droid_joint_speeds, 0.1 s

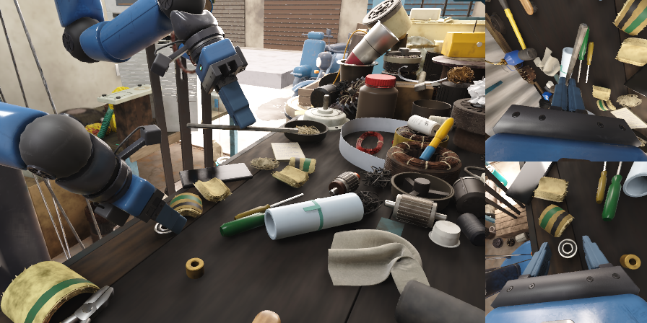R joints -21 6 75 37 -68 105, 449 55 33, 5 61 -79, 100 -7 0, 62. L joints -4 -3 114 1 -76 59, 535 180 184, 57 -6 -82, -66 57 -50, 6. Torso joints 807. Camera 824 -274 362, -49 76 -43, 84 54 -1

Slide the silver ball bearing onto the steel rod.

[-0.04, 0.05, -0.19, 0.03, 0.13, -0.06, 0.34, 0.00, 0.00, 0.01, 0.00, 0.00, 0.00, 1.00, 0.000]
